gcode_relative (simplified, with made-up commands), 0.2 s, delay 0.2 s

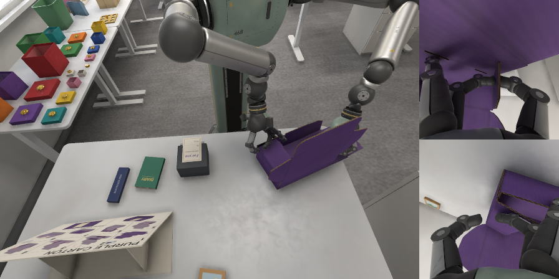R 500 -125 901, 55 -11 -83, -27 92 -30, 21, tips 0 -21 129, 23 104 128, 0 18 131, -23 103 129. L 575 144 821, 36 -45 -82, 77 64 -1, 0, tips 0 21 126, 23 -91 139, 0 4 125, -23 -88 141. Base. Camera 844 -374 1566, -57 11 -81, 33 94 -11

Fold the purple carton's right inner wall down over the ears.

T1 G91 G1 X0.2 Y-0.1 Z-0.3 A0.4 B0.0 C0.1 S22.6
T1 M100 (index) 0.0 -1.0 0.5
T2 G91 G1 X0.0 Y-0.5 Z0.1
